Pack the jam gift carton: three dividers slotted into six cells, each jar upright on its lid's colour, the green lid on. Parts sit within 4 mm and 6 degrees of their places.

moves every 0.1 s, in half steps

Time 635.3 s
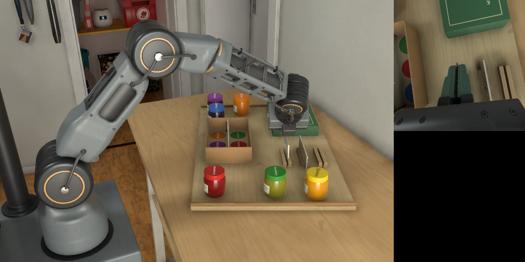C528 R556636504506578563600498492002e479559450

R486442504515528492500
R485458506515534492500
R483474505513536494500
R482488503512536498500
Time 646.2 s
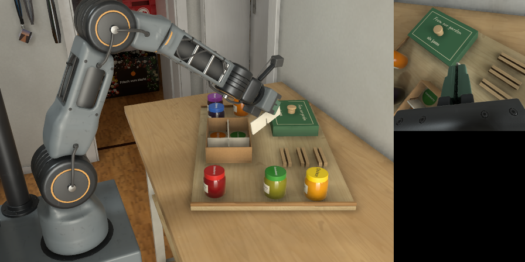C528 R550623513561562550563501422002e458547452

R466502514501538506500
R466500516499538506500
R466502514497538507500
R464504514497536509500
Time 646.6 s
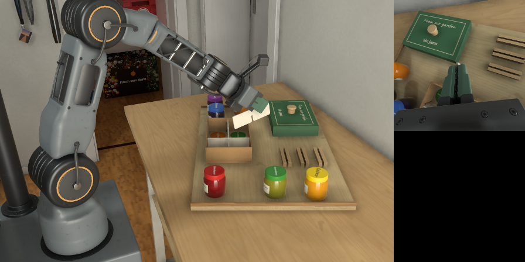C528 R542623516570565531539502408002e452546454

R464502514498536511500
R466502514496536513500
R465504512496536513500
R465508512496534513500
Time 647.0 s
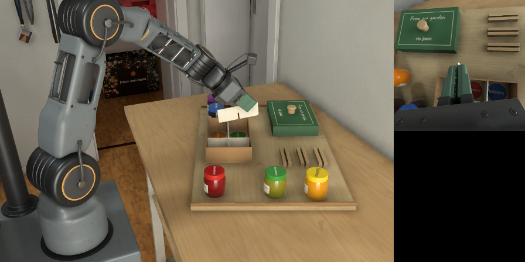C528 R535624519569571510512502401002e451546458

R469512511496530515500
R479522507496522513500
R488530504495512509500
R494522501
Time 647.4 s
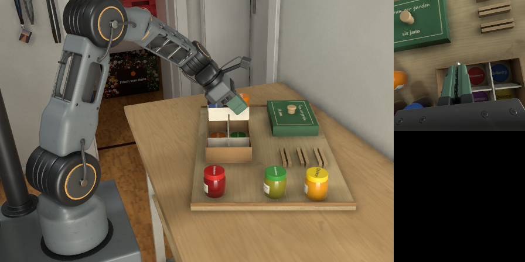C528 R529628520564577496496499400002e452548463

hold
hold
hold
R500510500
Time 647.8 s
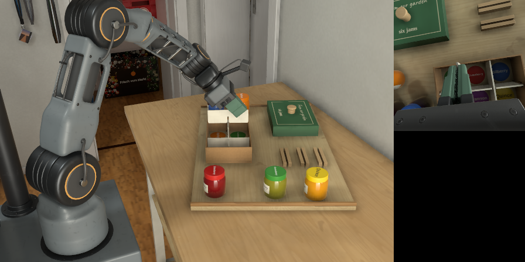C528 R529629520563577496495499400002e452549464

R500522500
R500532500
R500536500
R500540500
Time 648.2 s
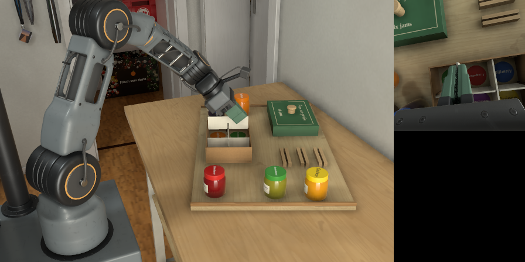C528 R529635520564577496495498400002e454550466

R500542500
R500534500
R500526500
R500514500
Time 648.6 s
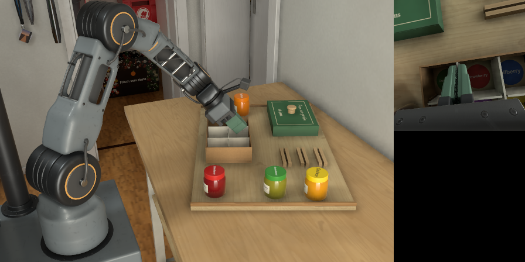C528 R529643520564577496496499400002e456552469

hold
hold
hold
R500500500500502500512
hold
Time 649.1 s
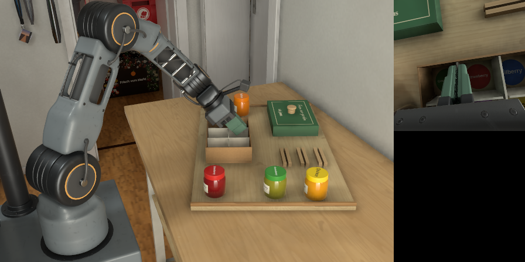C528 R529643520564577496495499400002e456553469

hold
hold
hold
hold
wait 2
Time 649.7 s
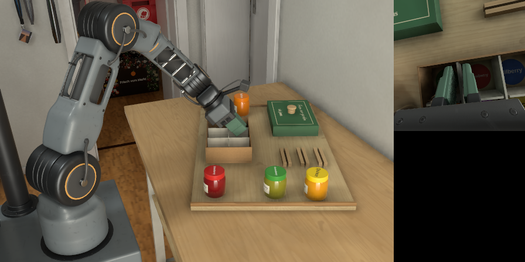C528 R529643520564577496495499400014e456553469

R500486500500500500540
R500468500500498500540
R497448509504496497540
R493434521507492495540
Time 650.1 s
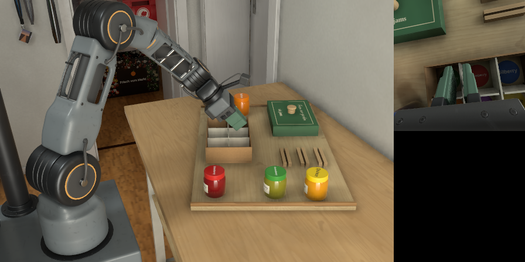C528 R529637521564577497496500400016e454551467

R483434545507484495540
R472442567504476497540
R465462585498470500536
R462484589494468503500
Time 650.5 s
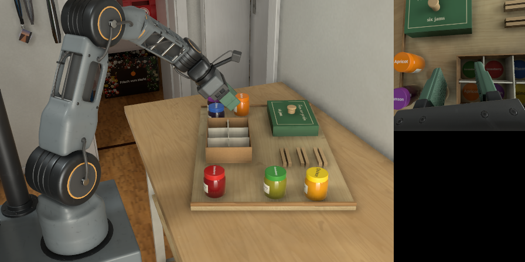C528 R524625534565575509512502401052e450549466

R463498587495468505500
R468506576495472505500
R478516552496480503500
R488522528498490502500
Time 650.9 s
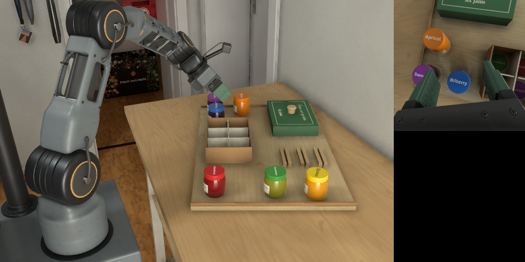C528 R517627550560578518531499405070e450552472

R496514511500496500500
hold
hold
hold
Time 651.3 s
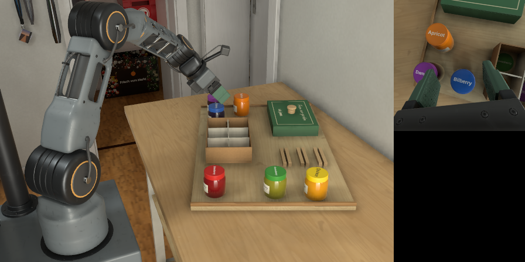C528 R516628551559578519533498406070e450553474

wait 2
R500512498
R500522500
R500530500
R500532500500500500490
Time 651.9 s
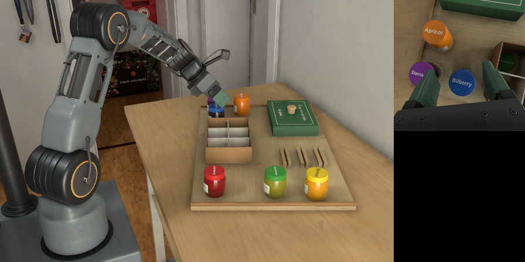C528 R516632551560578519533498406070e451554475

R500528500
R500518500
R500508500
hold
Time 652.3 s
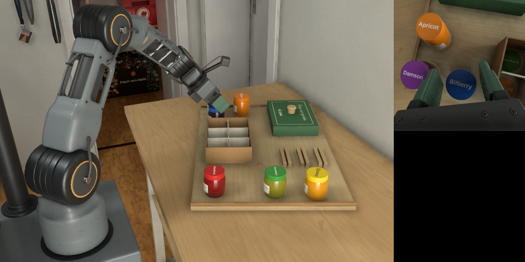C528 R516637551560578519533498406060e452555476

hold
R500500500500500502460
R500500500500500502460
R500500500500500500460
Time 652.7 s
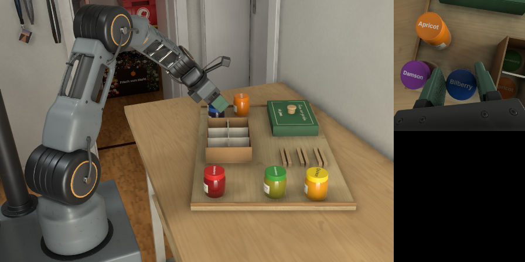C528 R516637551559578519533499406047e452555476

R500500500500500500490
R500500500500500500490
R500500500500500500490
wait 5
R500484498
R499468496
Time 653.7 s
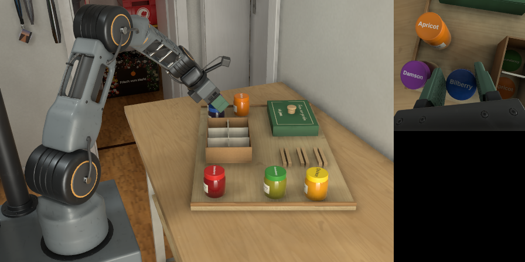C528 R516637551559578519533499406047e452555476

R503446491504500497500
R507434481507500495500
R511428458509502494500
R516432435508502497500
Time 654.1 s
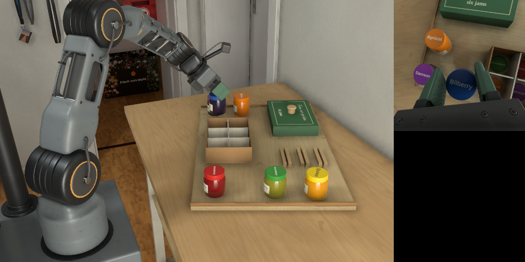C528 R517623547561576523533502405047e449550468

R523448415504504497500
R526466407500504500500
R527482401498506500500
R526492399496508501500
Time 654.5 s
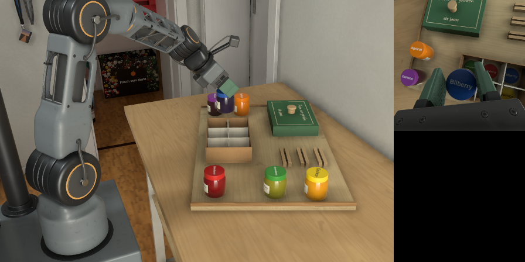C528 R523615527562575522530503405047e444544454

R526498399496508501500
R525502401496508503500
R523510405494510503500
R520522420495510505500
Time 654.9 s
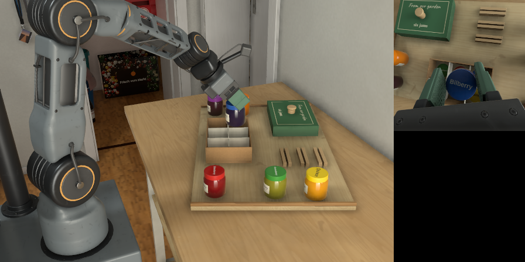C528 R528616506562577516524501403047e441541446

R512530447
R506530475496504503500
R501520494
hold
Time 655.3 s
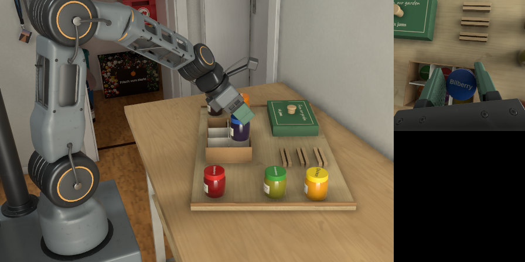C528 R530622499561578512521499402047e442541445

hold
R500498500
R500500500
R500508500
R500516500500498500500
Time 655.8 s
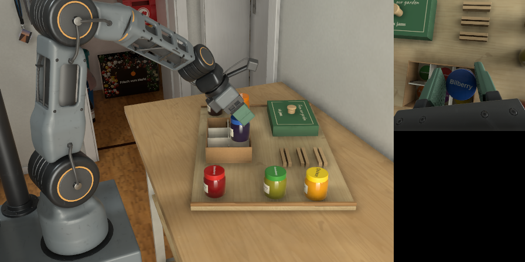C528 R530622499561578512521499402047e442542446

R500522500
R500524500
R500530500
R500534500
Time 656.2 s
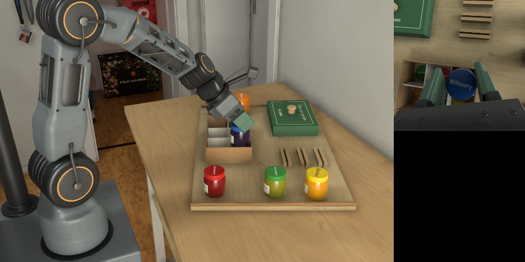C528 R530628499561578512521499402047e444542447

R500532500
R500530500
R498526498
R498520498
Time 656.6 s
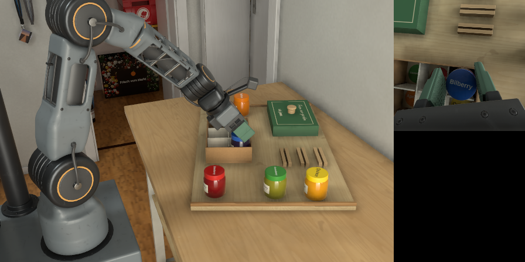C528 R530634499561578512521499402047e447543450

hold
R500502500
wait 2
R500502500500500500510
R500502500500500500508
hold
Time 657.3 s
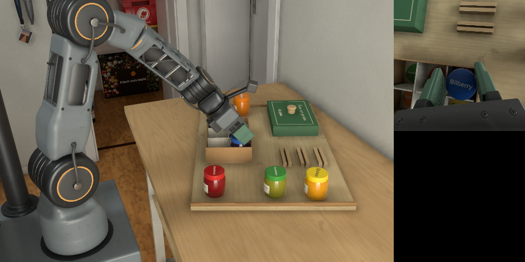C528 R530636499561578513521499402047e448543450

hold
hold
hold
R500498500
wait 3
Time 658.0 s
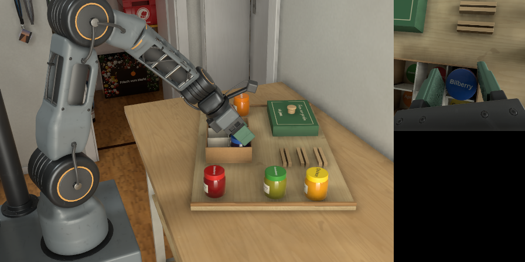C528 R530636499561578513521499402055e448544450

R500484500
R500468502502500500515
R503456516503494495500
R506456536506486489500
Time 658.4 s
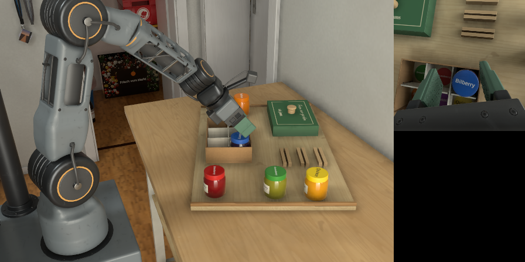C528 R530629501562577516524500403066e445543448

R507470558510478484500
R507484572512470484500
R509494582512466488500
R508496586513464492500
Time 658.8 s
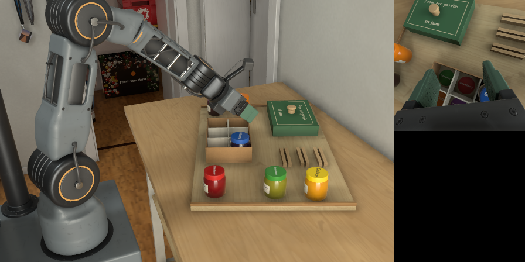C528 R532626517564568536545505411070e447543451

R506498588513462494500
R504498588512462496500
R504498588508462501500
R506498590505460503500e538524536
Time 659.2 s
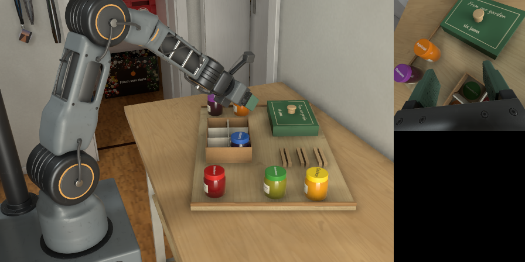C528 R533625536552564557567510427070e454546458

R506498590501460504500
R503500595495458505500
R507496596488462504500
R506500588486468502500
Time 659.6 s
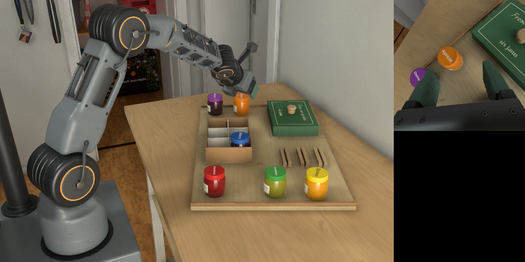C528 R534626555533568565585509447070e462554467

R506502586484472499500
R507504580481476495500
R507512558485484494500
R504516538489492494500
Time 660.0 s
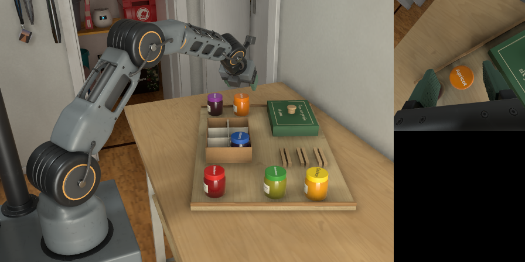C528 R535628570525575561592501460070e468564478

R503512518495496497500
hold
hold
hold
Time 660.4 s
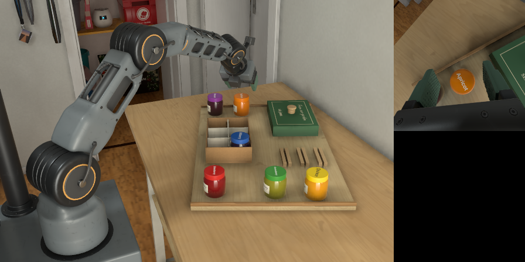C528 R535629571525576560592500461070e469567480

R498510500
R498522500
R498530500
R500532500500500500490
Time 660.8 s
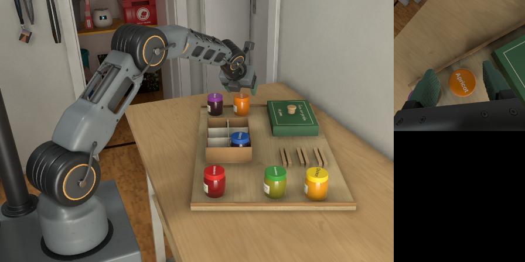C528 R535633571525576560592500461070e469567480

R500526500
R500518500
hold
hold
